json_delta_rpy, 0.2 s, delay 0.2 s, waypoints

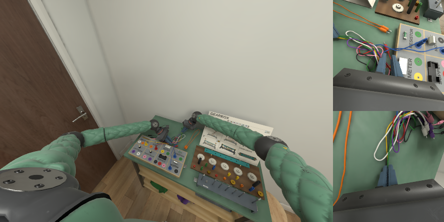R 845 139 21, -21 45 -87, -29 82 50, 3. L 673 201 45, -3 -71 -70, -100 5 -1, 14. Camera 147 36 827, 72 28 -63, 36 -93 0

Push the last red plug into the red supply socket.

{"right": {"position": {"x": 0.3, "y": -0.3, "z": -0.2}, "grip": 0.00}, "left": {"position": {"x": 1.4, "y": -31.6, "z": 10.0}, "rotation": {"roll": -0.4, "pitch": 0.8, "yaw": 0.0}, "grip": 0.23}}
